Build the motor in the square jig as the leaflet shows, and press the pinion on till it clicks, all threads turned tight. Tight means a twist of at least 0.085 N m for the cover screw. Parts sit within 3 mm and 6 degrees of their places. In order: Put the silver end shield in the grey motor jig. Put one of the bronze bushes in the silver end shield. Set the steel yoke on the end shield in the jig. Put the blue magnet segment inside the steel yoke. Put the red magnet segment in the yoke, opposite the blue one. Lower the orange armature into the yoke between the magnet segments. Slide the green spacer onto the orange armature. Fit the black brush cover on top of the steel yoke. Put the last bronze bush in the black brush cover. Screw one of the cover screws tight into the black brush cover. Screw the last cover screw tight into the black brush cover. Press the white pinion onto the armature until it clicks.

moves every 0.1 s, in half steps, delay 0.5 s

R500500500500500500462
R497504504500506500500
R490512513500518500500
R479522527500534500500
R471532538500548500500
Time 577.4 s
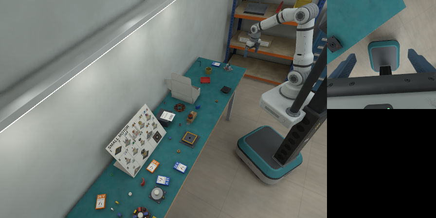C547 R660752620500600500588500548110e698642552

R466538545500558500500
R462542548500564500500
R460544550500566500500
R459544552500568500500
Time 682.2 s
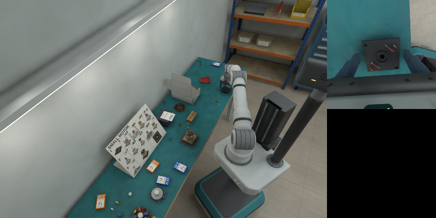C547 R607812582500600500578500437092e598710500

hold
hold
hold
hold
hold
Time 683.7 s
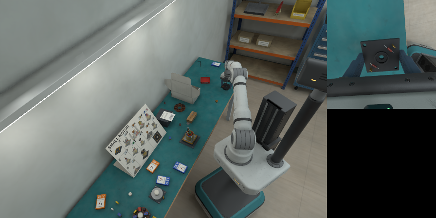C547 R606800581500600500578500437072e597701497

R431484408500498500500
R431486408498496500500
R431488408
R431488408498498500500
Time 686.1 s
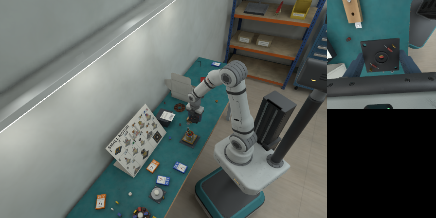C547 R525774472500600501584500445072e563643429

R498500500500500502500
hold
hold
R504508497
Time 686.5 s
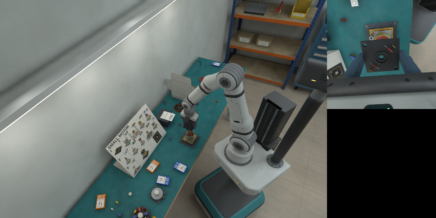C547 R516776459500600500584500446072e559643425

R507516493
R505520493
R502518498
R500516500
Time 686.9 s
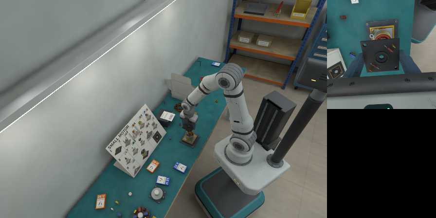C547 R515776459500600500584501446072e559643425

R500516500
R500518500
R500524500
R500534500
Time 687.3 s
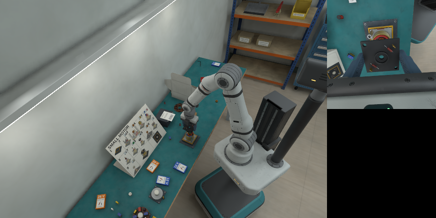C547 R516779458500600500584501446072e557644426

R500542500
R500540500
R500532500
R500518500
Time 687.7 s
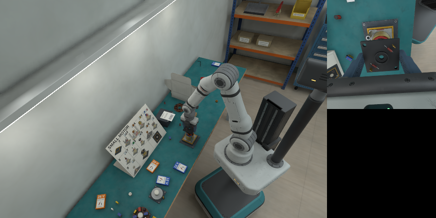C547 R516783458500600500584500446072e554645428

hold
R500500500
hold
R500500500500498500513
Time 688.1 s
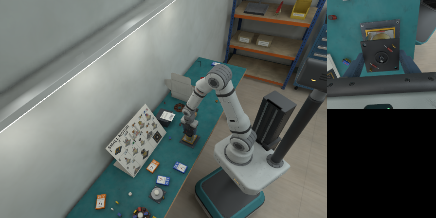C547 R516791458500600500584500446072e548649433

hold
hold
hold
hold
hold
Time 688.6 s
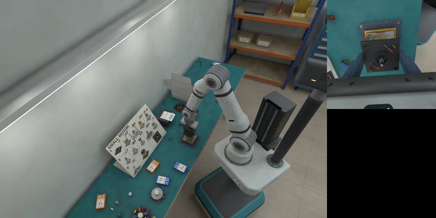C547 R516793458500600500584500446072e547650434

R500480500
R500460500
R502442500
R505438505
R518446526
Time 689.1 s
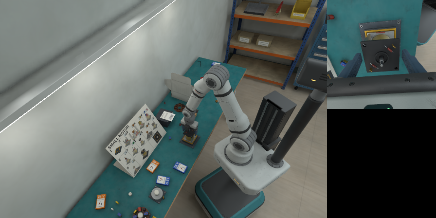C547 R516793458500600500585500447085e547650435

R533462548500500498460
R550482572500502498460
R560494587500502500460
R565504592500500500500
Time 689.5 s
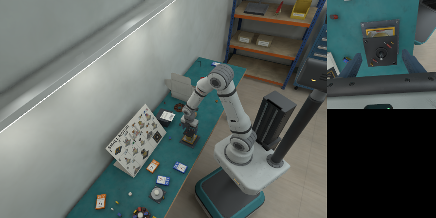C547 R516786458500600500585501447085e552646430

R565508594
R567512594
R567514594
R567514594502500500460
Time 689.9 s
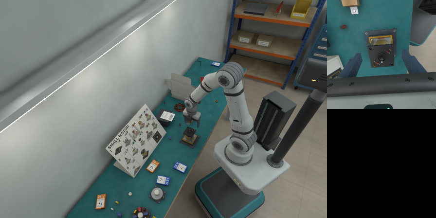C547 R522778467500600500585500447085e560643429

R565514594502500500468
R565514594
R565514594
R565514594
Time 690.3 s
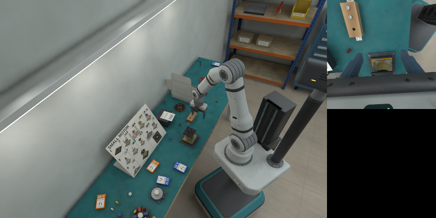C547 R536779486500600500585500447075e565646439

R565514594
R565516594
R565518592
R565520592
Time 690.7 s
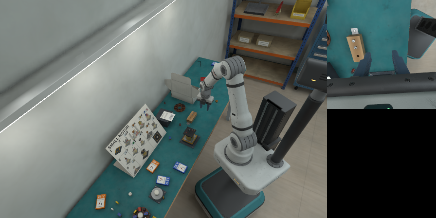C547 R549781505499600500585501447039e569650451

R563522590500500498500
R558526583
R550530572
R537530549
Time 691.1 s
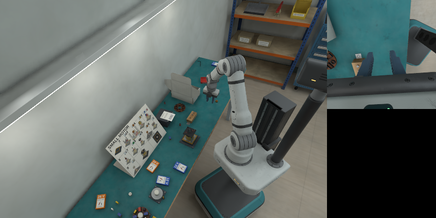C547 R563784525499600500585500447034e575657463

R520526530
R508516513
hold
hold
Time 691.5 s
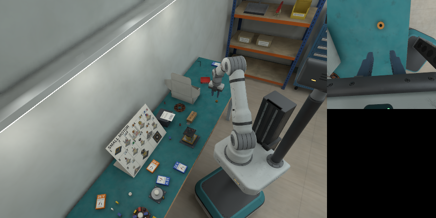C547 R576789543500600499585500447034e581667476

hold
hold
R500514500
R500530500
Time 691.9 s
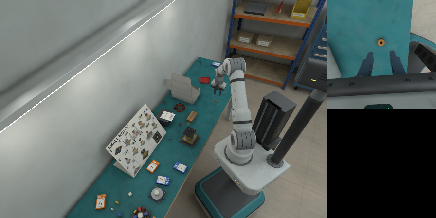C547 R582794551500600500585500447034e584674482

R500548500
R498558502500500502500
R500564500
R500560500
R500546500
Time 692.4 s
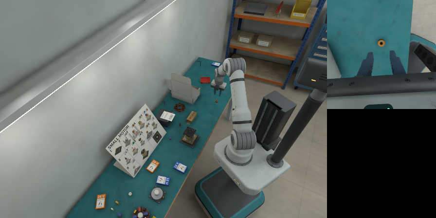C547 R582795551500600500585500447034e584674482

R498532500
R500516500
R500506500
hold
